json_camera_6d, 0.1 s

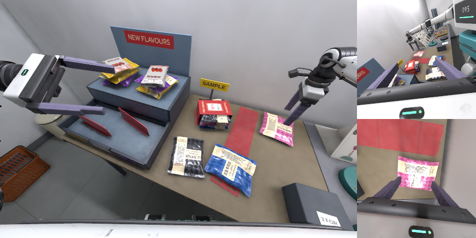R 527 -20 572, 6 68 73, 54 -64 55, 105. L -198 -83 320, 97 6 24, 5 90 -43, 128. Base. Camera 1284, 0 -65 -76
{"right": {"position": [0.527, -0.020, 0.572], "rotation": [-0.840, -0.361, 0.404, 0.539, -0.636, 0.553], "gripper": 0.105}, "left": {"position": [-0.198, -0.083, 0.320], "rotation": [0.246, -0.425, -0.871, 0.047, 0.903, -0.427], "gripper": 0.128}, "base": [0.000, 0.000, 0.000]}

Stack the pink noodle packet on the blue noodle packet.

{"right": {"position": [0.527, -0.017, 0.575], "rotation": [-0.840, -0.361, 0.406, 0.540, -0.638, 0.549], "gripper": 0.105}, "left": {"position": [-0.198, -0.083, 0.320], "rotation": [0.246, -0.425, -0.871, 0.047, 0.903, -0.427], "gripper": 0.128}, "base": [0.000, 0.000, 0.000]}
